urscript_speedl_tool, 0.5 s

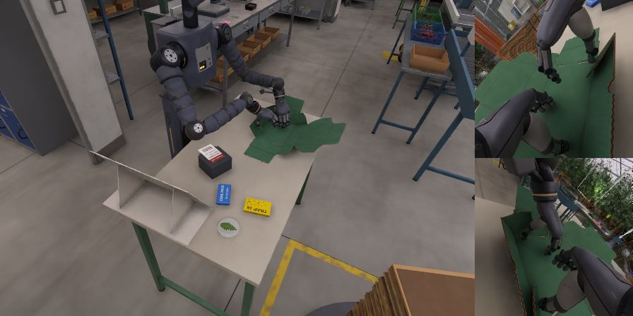R 199 868 1224, 15 99 3, 97 -15 20, 70, tips 15 4 125, 21 89 125, 4 89 125, -13 90 122, -27 91 109. L 279 904 1308, 1 100 0, -28 1 96, 72, tips 15 -3 125, 21 -90 126, 4 -90 125, -12 -91 122, -28 -92 108. Base. Camera 1721, 3 68 74, 100 -4 0

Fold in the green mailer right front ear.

speedl(in_tool([-0.099, -0.015, -0.055, -0.46, -0.07, 0.28]), a=5) # right
rq_move(71) # right
set_thumb([0.000, 0.000, 0.000]) # right
set_index([0.000, 0.000, 0.000]) # right
set_middle([0.000, 0.000, 0.000]) # right
set_ring([0.000, 0.000, 0.000]) # right
set_little([0.000, 0.000, 0.000]) # right
speedl(in_tool([0.000, 0.000, 0.000, 0.00, 0.00, 0.00]), a=5) # left
rq_move(69) # left
set_thumb([0.000, 0.000, 0.000]) # left
set_index([0.000, 0.002, 0.000]) # left
set_middle([-0.001, 0.010, -0.001]) # left
set_ring([0.000, 0.000, 0.000]) # left
set_little([0.000, 0.000, 0.000]) # left
set_base([0.000, 0.000, 0.000])
